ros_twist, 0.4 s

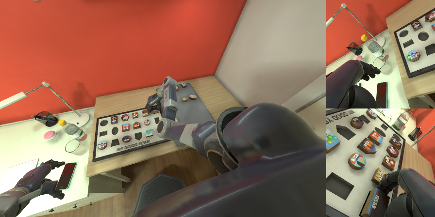R 548 -227 38, -1 2 -100, 26 96 2, 49, tips 16 12 124, 23 76 125, 6 76 126, -10 43 56, -22 41 51. L 330 273 186, 0 -1 -100, -100 0 0, 96, tips 15 12 123, 21 -106 124, 4 -106 125, -13 -107 122, -28 -104 102. Base. Head -31 52. Camera 97 -37 673, 53 -31 -79, -51 -86 0

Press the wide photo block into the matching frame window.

right_twist: {linear: {x: -0.009, y: -0.004, z: 0.035}, angular: {x: -0.11, y: 0.18, z: 0.00}}
right_gripper: {position: 0.034}
right_thumb: {thumb_x: 0.000, thumb_y: 0.000, thumb_z: 0.000}
right_index: {index_x: 0.000, index_y: 0.000, index_z: 0.000}
right_middle: {middle_x: 0.000, middle_y: 0.000, middle_z: 0.000}
right_ring: {ring_x: 0.000, ring_y: 0.000, ring_z: 0.000}
right_little: {little_x: 0.000, little_y: 0.000, little_z: 0.000}
left_twist: {linear: {x: 0.000, y: 0.000, z: 0.000}, angular: {x: 0.00, y: 0.00, z: 0.00}}
left_gripper: {position: 0.096}
left_thumb: {thumb_x: 0.000, thumb_y: 0.000, thumb_z: 0.000}
left_index: {index_x: 0.000, index_y: 0.000, index_z: 0.000}
left_middle: {middle_x: 0.000, middle_y: 0.000, middle_z: 0.000}
left_ring: {ring_x: 0.000, ring_y: 0.000, ring_z: 0.000}
left_little: {little_x: 0.000, little_y: 0.000, little_z: 0.000}
cmd_vel: {linear: {x: 0.000, y: 0.000}, angular: {z: 0.000}}
head: {pan: 0.00, tilt: 0.00}
